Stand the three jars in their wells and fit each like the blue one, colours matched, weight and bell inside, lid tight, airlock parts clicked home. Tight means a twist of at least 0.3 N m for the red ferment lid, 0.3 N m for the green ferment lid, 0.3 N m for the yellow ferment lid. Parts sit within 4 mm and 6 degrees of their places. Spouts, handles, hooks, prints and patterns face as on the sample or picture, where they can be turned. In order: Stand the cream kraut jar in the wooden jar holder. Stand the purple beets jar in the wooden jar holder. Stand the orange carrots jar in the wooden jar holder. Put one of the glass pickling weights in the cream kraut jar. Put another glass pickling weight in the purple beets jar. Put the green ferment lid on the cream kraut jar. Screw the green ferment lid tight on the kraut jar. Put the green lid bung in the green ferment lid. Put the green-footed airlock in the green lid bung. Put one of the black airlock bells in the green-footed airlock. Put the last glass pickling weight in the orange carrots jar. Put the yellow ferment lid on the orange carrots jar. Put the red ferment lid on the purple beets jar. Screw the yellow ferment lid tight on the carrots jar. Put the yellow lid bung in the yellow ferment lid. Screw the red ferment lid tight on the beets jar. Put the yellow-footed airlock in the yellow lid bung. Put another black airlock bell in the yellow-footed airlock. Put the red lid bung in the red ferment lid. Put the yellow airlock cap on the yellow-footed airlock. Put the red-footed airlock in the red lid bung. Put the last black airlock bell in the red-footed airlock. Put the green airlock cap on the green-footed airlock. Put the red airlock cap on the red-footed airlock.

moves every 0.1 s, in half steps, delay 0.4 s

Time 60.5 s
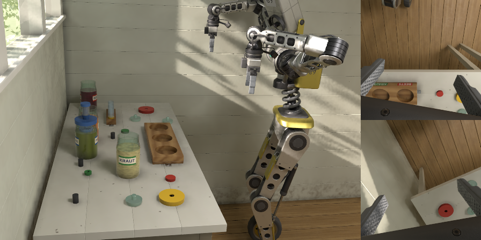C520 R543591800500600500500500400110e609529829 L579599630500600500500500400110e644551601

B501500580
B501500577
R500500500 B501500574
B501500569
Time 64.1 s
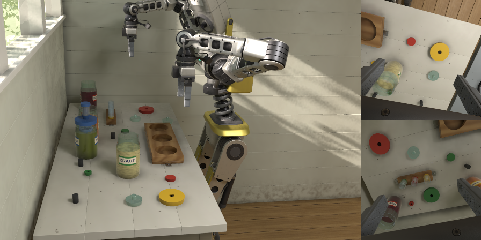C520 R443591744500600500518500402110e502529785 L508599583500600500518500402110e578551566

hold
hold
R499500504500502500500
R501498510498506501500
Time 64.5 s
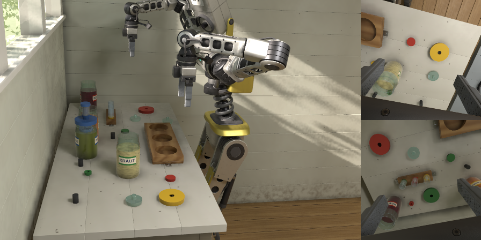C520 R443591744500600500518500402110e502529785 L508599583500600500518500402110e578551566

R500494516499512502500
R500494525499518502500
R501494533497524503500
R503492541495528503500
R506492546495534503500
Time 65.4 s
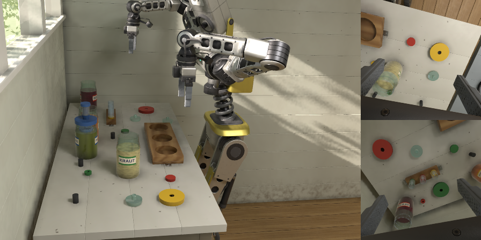C520 R443589754496600496493496400110e509532791 L508599583500600500518500402110e578551566

R513512550485548500500
R514518546483550498500
R513524542480550495500e531546531
R511528534480550493500e523554531
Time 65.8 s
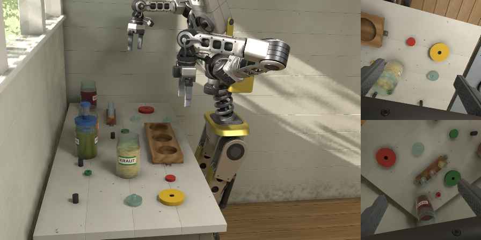C520 R445589765492599490462487409110e517538798 L508599583500600500518500402110e578551566

R509534525479548491500e518560528
R507538512478546489500e511564526
R503542503478544487500e502566522
R499542490477540485500e493566519
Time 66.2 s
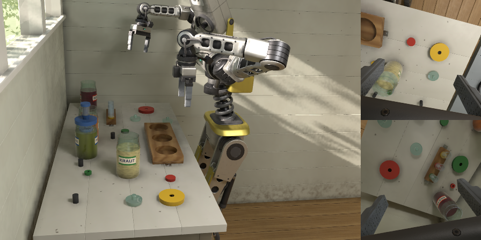C520 R448594774489597479431477432110e523548805 L508599583500600500518500402110e578551566

R495542481479536483500e483562513
R488538470481534482500e475560509
R484534463483530482500e466558505
R480526458487526483500e463548502
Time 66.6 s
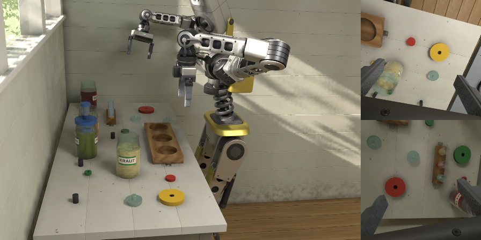C520 R449603775489594466411476462110e524562810 L508599583500600500518500402110e578551566

R475522455490524484500e458538499
R474516451491524484500
R474510449496522485500
R475506447498518486500e451518486 Le498500501
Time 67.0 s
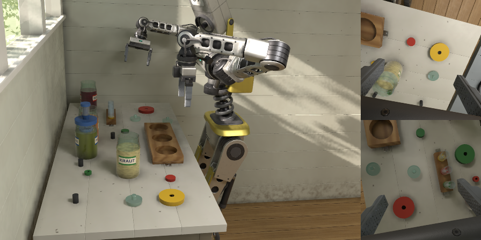C520 R446610768492590457402485486110e518574811 L508599583500600500518500402110e578551566

R476502448501516489500e450506484
R473496447506518490500e450496482 Le500500500
R476494450508516490500e449492480
R480490458508516492500e458486482 Le501496502
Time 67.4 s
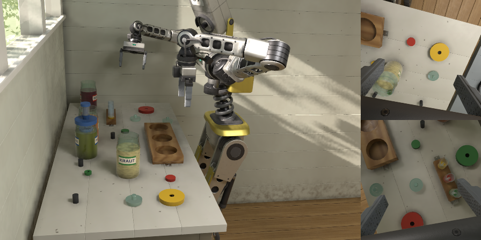C520 R441613757496589454400496501110e508580809 L508599583500600500518500402110e578551566

R484490463509516494500e461484479
R483486469510514497500e468482482
R485486473510512497500e470476481
R486486477510512499500e475476484
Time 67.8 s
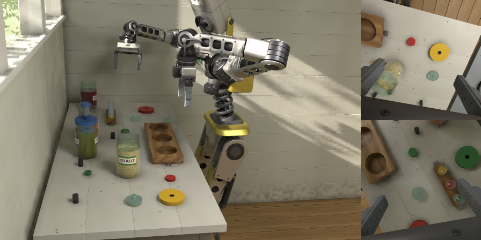C520 R436611747497591459401503513110e497579805 L508599583500600500518500402110e578551566

R487486481510514499500e477476483
R490488486510512499500e482478486
R491490490509510502500e487482489
R494490491507508502500e489484490
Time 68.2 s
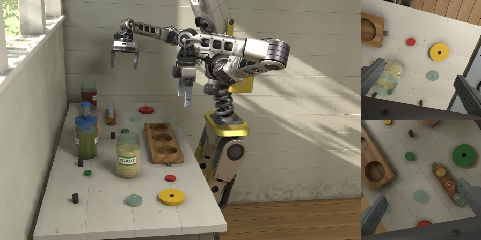C520 R432609741495594467403503524110e491574801 L508599583500600500518500402110e578551566

R494492493504506501500e492486492
R495494495504504501500
hold
R500498500
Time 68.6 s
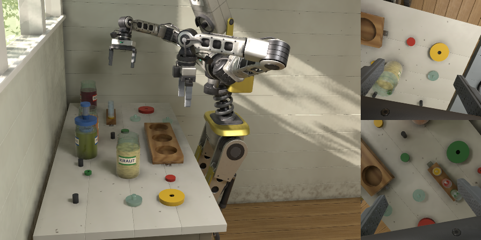C520 R430606738492596474405501531110e488570799 L508599583500600500518500402110e578551566

hold
hold
hold
hold
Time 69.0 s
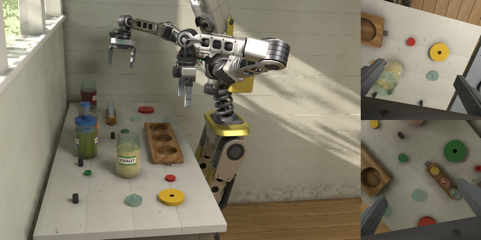C520 R430605738491597476406500533110e487569798 L508599583500600500518500402110e578551566

L495500497499500502500
L486500493500502508500
L474500488499504513500
L462500483497504519500
L451498478495506526500
L441492472494508531500
L431488467491510536500
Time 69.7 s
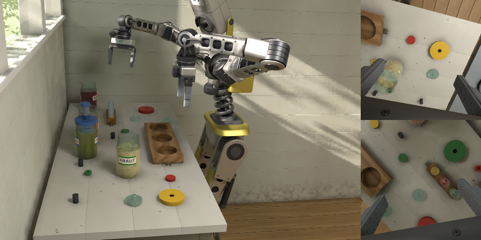C520 R430605738491597476406500533110e487569798 L506599582496600500517500401110e578552565

L423482460488512540500
L416474456485514545500
L411464453480518549500
L408454450475520552500
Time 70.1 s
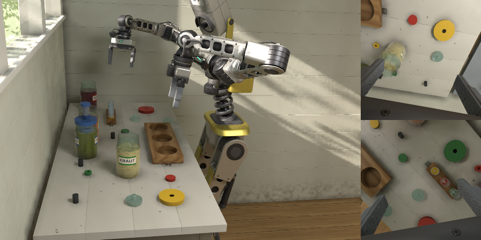C520 R430605738491597476406500533110e487569798 L495598577477597497512499401110e578556564

L407442448469520554500e493534488
L409428448464522557500e486538487
L412418451457522557500e489530489
L418408458451522559500e485526490
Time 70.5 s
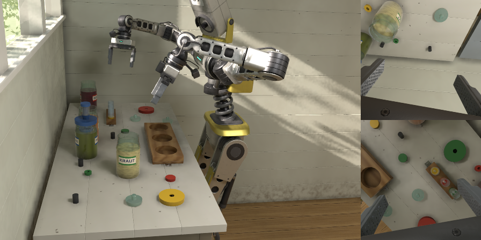C520 R430605738491597476406500533110e487569798 L477592568445583490502489401110e577561562

L425400468443524559500e480528489
L437394482437524558500e476534488
L449390495433524557500e474532488
L460388513428524556500e470524489
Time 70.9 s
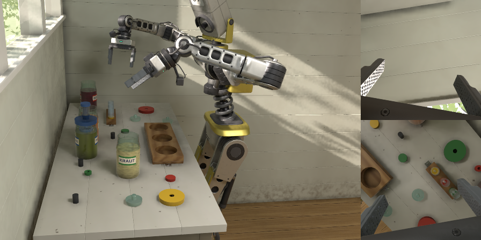C520 R430605738491597476406500533110e487569798 L458577557415550482496461408110e574568559

L471396532424524556500e470520489
L481406555421526554500e466518490
L492422572418528551500e463514493
L500444587417528545500
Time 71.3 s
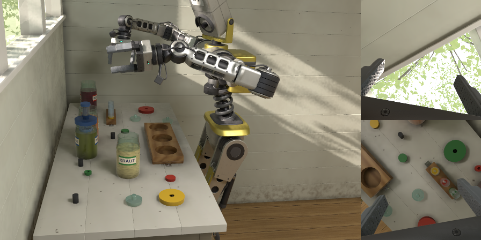C520 R430605738491597476406500533110e487569798 L445554554401503487506424436110e568574556

L505466596416528541500
L509492603414530535500e458506497
L510520601415532529500
L513546594415532523500
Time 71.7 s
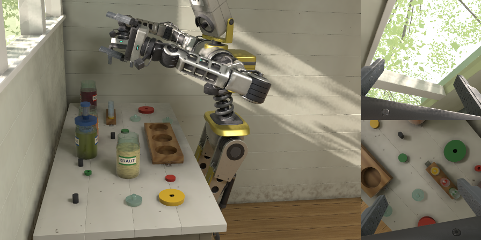C520 R430605738491597476406500533110e487569798 L442536567407466517532406484110e560578555

L512570584415532516500
L514586567414530511500
L514596544416528504500
L512602522418526497500
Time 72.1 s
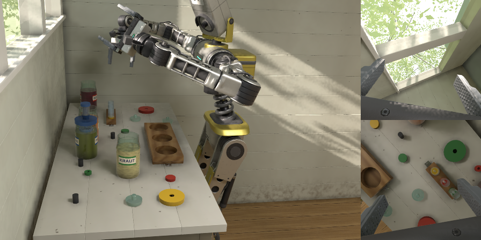C520 R430605738491597476406500533110e487568798 L444536588425469558555422530110e552579554

Re502500499 L513604501421524492500e485446504
L516600481424522487500e491438505
L523604461419522484500e487446506
L527604439416520479500e483456507
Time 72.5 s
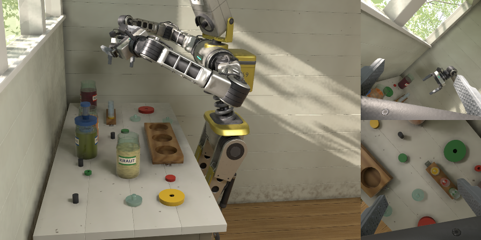C520 R430605738491597476406500533110e487568798 L447555600441509580569454556110e543580554

L524574434432512479500e485468506
L522554436445508480500e485476506
L524540436451506480500
L525528438456504481500
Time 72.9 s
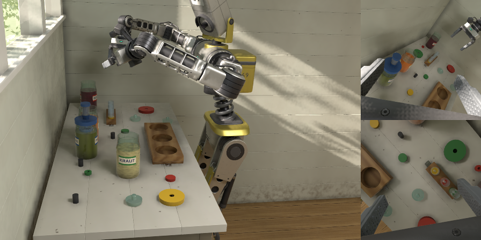C520 R430605738491597476406500533110e487569798 L450575596456555571575480563110e541570555

L524518444462502481500
L521510449469498484500
L518506458474498486500e497480505
L514504467480500489500e499484504
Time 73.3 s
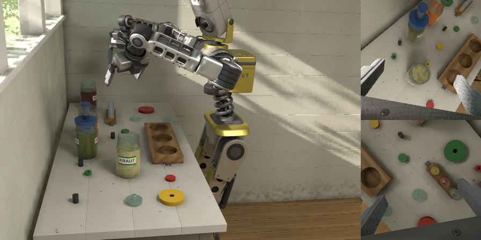C520 R430605738491597476406500533110e487569798 L455585582470584545577494563110e538566556

L512500476485500492500
L508502485492498494500
L502500493
hold
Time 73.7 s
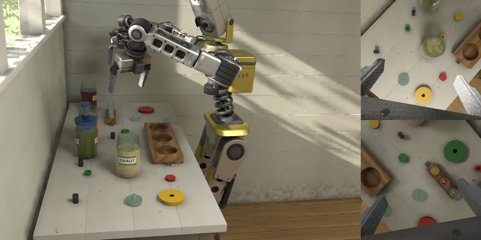C520 R430605738491597476406500533110e487569798 L459588572480595525577499564110e537563557

hold
L496522518498502501500
L494546533
L492566546498502499500
